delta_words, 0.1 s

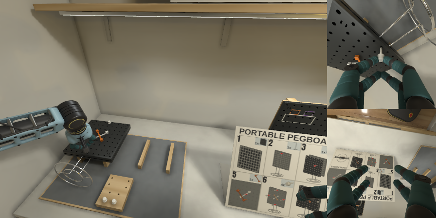R 318 331 142, 2 94 34, -100 0 4, 55, tips 19 -36 131, 19 35 131, -19 36 131, -19 -36 131. L -332 477 456, -26 89 36, -82 -1 -58, 7, tips 19 10 131, 19 -13 130, -19 -6 128, -19 5 128. Base. Head 21 34. Camera 1486, 0 57 82, 100 0 0

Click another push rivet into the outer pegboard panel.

R tipaway 0 open 1t500500500i500500500m500500500r500500500 L down 4 tipaway 0 close 7t500489495i500519491m500510495r500490495 B500500500 E500500
